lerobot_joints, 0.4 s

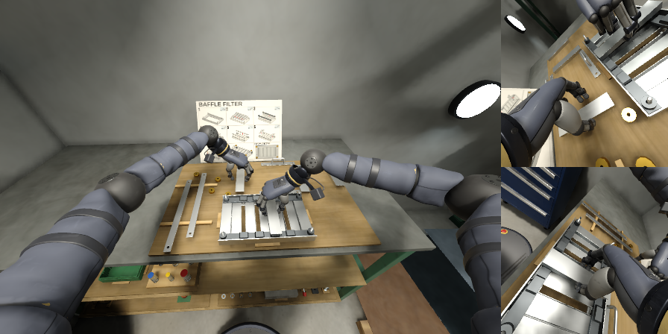R joints 84 42 -96 100 111 -54 -43, 474 -77 910, -5 0 -100, -3 100 0, 30, tips 15 24 124, 24 69 125, 7 69 125, -10 42 56, -22 42 51. L joints 76 15 -75 48 105 -72 -65, 645 44 902, 0 0 -100, 1 100 0, 45, tips 15 -17 124, 24 -76 125, 6 -76 125, -9 -41 66, -21 -39 60. Torso joints 680. Base. Camera 135 -1 1400, 76 0 -65, -1 -100 0
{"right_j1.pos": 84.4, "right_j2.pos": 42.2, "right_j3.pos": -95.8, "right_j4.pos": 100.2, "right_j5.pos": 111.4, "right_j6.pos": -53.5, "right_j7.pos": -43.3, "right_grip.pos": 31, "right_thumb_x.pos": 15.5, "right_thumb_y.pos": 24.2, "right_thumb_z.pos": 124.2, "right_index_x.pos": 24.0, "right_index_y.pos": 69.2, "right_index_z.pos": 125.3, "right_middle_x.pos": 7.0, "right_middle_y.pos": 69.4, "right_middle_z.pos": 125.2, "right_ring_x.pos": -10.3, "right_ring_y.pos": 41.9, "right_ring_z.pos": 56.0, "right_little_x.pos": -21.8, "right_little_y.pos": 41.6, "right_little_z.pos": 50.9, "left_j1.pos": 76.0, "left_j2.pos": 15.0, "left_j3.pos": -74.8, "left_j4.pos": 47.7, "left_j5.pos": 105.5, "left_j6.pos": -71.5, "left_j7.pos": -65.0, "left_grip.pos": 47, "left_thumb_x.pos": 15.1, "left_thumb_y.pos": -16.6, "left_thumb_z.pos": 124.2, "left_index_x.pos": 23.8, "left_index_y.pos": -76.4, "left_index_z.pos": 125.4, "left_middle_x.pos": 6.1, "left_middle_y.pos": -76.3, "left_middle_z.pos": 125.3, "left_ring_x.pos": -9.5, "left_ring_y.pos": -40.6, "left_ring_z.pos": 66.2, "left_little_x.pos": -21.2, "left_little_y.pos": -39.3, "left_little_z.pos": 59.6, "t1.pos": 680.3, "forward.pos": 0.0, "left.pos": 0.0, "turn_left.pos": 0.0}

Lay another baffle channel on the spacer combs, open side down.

{"right_j1.pos": 83.7, "right_j2.pos": 42.7, "right_j3.pos": -96.3, "right_j4.pos": 101.3, "right_j5.pos": 109.1, "right_j6.pos": -51.6, "right_j7.pos": -43.1, "right_grip.pos": 16, "right_thumb_x.pos": 18.1, "right_thumb_y.pos": 53.3, "right_thumb_z.pos": 114.4, "right_index_x.pos": 22.3, "right_index_y.pos": 54.4, "right_index_z.pos": 121.3, "right_middle_x.pos": 5.5, "right_middle_y.pos": 56.0, "right_middle_z.pos": 120.4, "right_ring_x.pos": -10.0, "right_ring_y.pos": 41.7, "right_ring_z.pos": 56.5, "right_little_x.pos": -21.3, "right_little_y.pos": 41.2, "right_little_z.pos": 51.6, "left_j1.pos": 76.0, "left_j2.pos": 15.0, "left_j3.pos": -74.8, "left_j4.pos": 47.8, "left_j5.pos": 105.4, "left_j6.pos": -71.5, "left_j7.pos": -65.0, "left_grip.pos": 46, "left_thumb_x.pos": 15.4, "left_thumb_y.pos": -16.7, "left_thumb_z.pos": 124.5, "left_index_x.pos": 23.7, "left_index_y.pos": -76.3, "left_index_z.pos": 125.6, "left_middle_x.pos": 6.1, "left_middle_y.pos": -76.5, "left_middle_z.pos": 125.4, "left_ring_x.pos": -9.5, "left_ring_y.pos": -40.6, "left_ring_z.pos": 65.5, "left_little_x.pos": -21.0, "left_little_y.pos": -39.3, "left_little_z.pos": 59.7, "t1.pos": 680.3, "forward.pos": 0.0, "left.pos": 0.0, "turn_left.pos": 0.0}
